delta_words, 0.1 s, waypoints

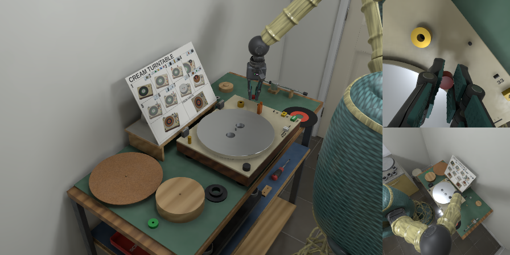R 269 858 1382, -1 100 0, 99 0 -12, 16. Base. Camera 1042, -1 60 80, 100 1 0

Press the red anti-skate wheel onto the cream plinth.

R right 27 down 8 away 37 ccw 1 tipright 1 close 15 B500500500
